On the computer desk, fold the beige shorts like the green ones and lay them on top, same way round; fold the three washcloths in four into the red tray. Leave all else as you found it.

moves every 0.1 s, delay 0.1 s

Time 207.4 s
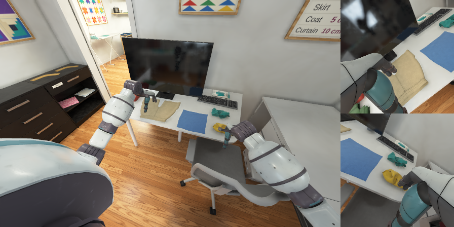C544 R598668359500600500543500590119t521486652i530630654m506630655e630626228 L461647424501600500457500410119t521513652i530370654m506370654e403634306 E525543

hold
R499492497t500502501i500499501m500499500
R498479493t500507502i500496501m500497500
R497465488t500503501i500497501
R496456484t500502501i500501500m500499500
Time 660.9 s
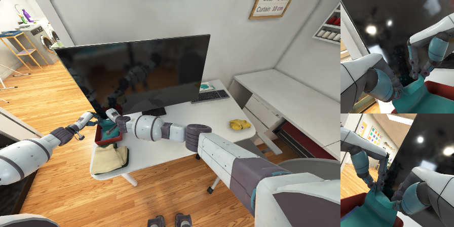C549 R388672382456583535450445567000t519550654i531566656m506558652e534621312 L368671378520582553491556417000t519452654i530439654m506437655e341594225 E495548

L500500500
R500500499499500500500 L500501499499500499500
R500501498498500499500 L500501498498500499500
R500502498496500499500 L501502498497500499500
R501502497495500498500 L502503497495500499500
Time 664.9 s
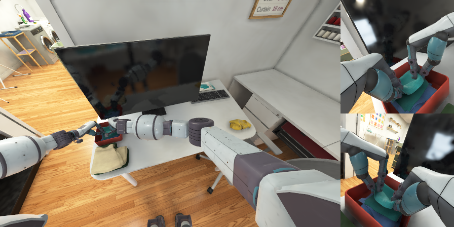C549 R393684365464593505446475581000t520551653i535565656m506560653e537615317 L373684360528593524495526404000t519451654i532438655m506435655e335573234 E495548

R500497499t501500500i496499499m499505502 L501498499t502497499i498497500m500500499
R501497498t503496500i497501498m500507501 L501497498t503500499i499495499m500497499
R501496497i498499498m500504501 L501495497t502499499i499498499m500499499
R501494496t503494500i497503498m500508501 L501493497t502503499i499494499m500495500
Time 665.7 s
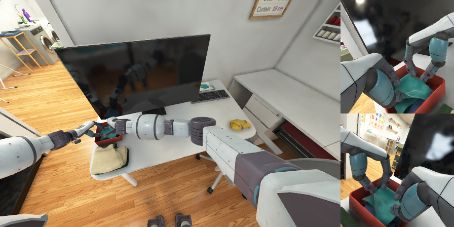C549 R394679362464593505446475581022t523537653i528578653m506580654e540614318 L374679357528593524495526404019t522461653i529421654m506423654e333569230 E495548

R502486491m500503500 L503487491
R502483492t499498500 L502484492i500498501
R501482494 L503482494
R501479497 L501478496
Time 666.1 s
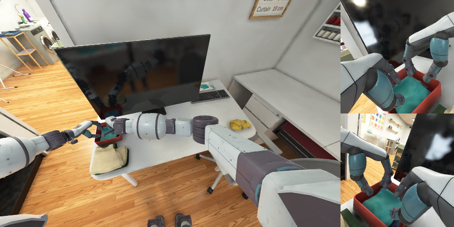C549 R395673359464593505446475581029t521533653i530583655m506583654e542613320 L375673354528593524495526404030t522467653i530417655m506416654e332565226 E495548

R501477499e503488509 L501478498
R500483500 L501484499
L501494499
hold
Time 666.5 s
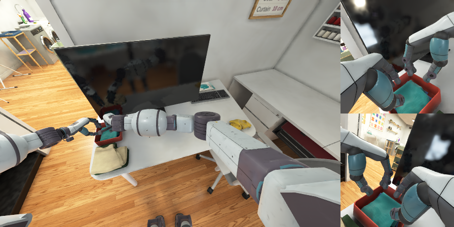C549 R395666358464593505446475581029t521533653i530583655m506583654e543610322 L375666353528593524495526404031t522467653i530417655m506416654e331559225 E495548

hold
hold
hold
R510498501500499498500t500499500i500501500m500501500 L507498498
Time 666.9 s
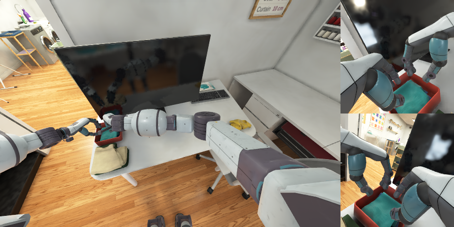C549 R395666358464593505446475581029t521533653i530583655m506583654e543610322 L375666353528593524495526404031t522467653i530417655m506416654e331559225 E495548

R520496502500497495500i500502500 L514496495
R531493504500496493500 L521494492
R538492504500495492500t500498500m500502500e529475516 L525493490t500501500i500499500m500499500
R544492505500494491500i500501500m500501500e533470517 L529492489
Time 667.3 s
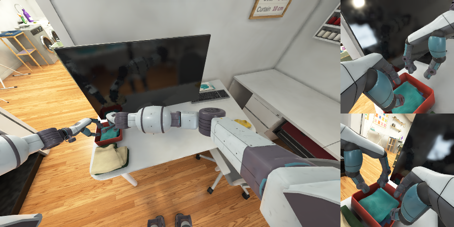C549 R404664359470595504442478578031t521532653i530584655m506584654e549606325 L381664351528593524495526404031t522467653i530417655m506416654e331560223 E495548

R547491506500494490500t500498500i500501500m500502500e534467516 L531492489
R548492506500494489500i500501500e533467514 L531492489
R548493507500493489500t500498500i500502500m500502500e532468512 L530494489t500501500i500499500
R548495507499493489500e531468510 L529495490
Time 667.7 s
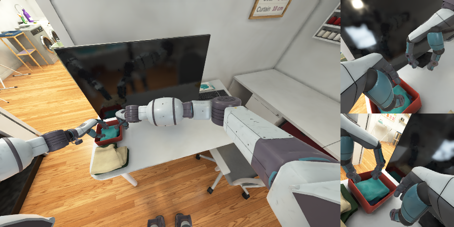C549 R426661362485599503432487572035t521530653i530586655m506586654e566591332 L395661346528593524495526404032t522468653i530416655m506415654e331562220 E495548

R548495507499494489500e530470508 L528495491t500501500m500499500
R548497507500495491500e532474504 L528495492501502502500
R548499507499496494500t500499500i500501500m500501500e536480500 L527497492503503504500t500501500i500499500
R549500509499497496500e539484496 L527497493505504507500
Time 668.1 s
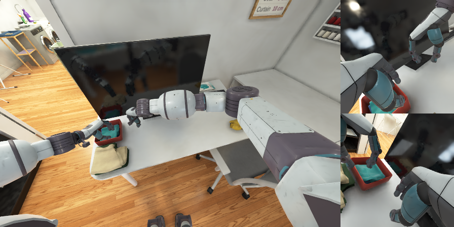C549 R446660364496600503426495567038t521529653i530587655m506587654e580581333 L406659343526593525492528404034t521469653i530415655m506415654e331564220 E495548

R550500509e541487493 L526498493506505509500t500501500m500499500
R550500510e542488491 L526496494506506510500t500501500
R549500510t500499500e541488489 L524497494506506510500t500501500i500499500
R549501510499499499500 L524498494506505509500
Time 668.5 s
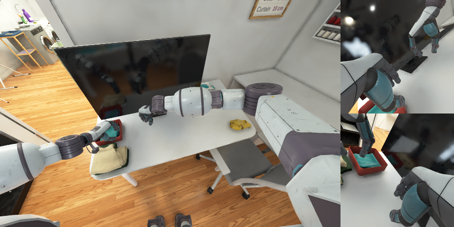C549 R466660368498600502425497566039t521529653i530588655m506588655e596577330 L416658340516594531481534408036t521470653i530414655m506414654e332568221 E495548

R549501510i500501500m500501500 L524498494506505509500t500501500m500499500
R549501511 L523498494506506510500
R549501511e535485486 L523499495507506510500t500501500i500499500
R548500512499499500500 L522499495507505510500t500501500
